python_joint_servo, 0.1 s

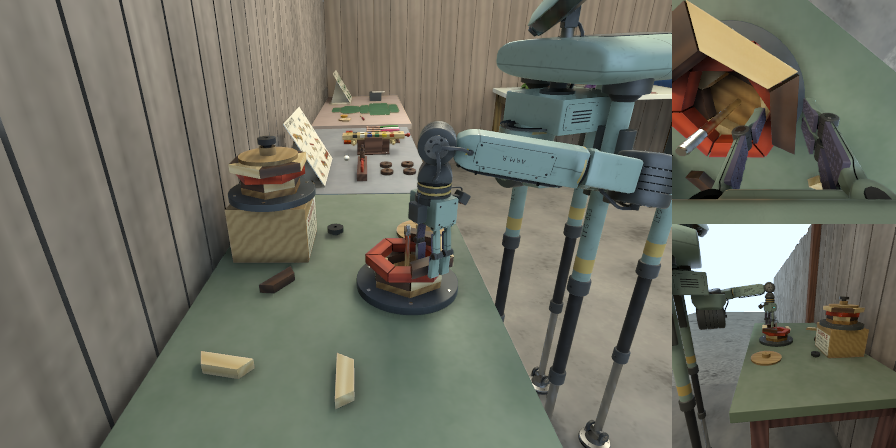R joints -89 101 75 116 74 99 140, 593 205 101, 0 0 -100, -18 98 0, 47. Torso joints 608. Base. Camera 965 868 531, -23 -88 -42, -96 27 -4
arm.servo_j([-1.550, 1.755, 1.302, 2.019, 1.285, 1.723, 2.444])
arm.gripper.move(0.047)
torso.move(0.608)
base.move(0.000, 0.000, 0.000)

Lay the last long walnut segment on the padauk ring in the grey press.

arm.servo_j([-1.548, 1.764, 1.289, 2.011, 1.272, 1.733, 2.446])
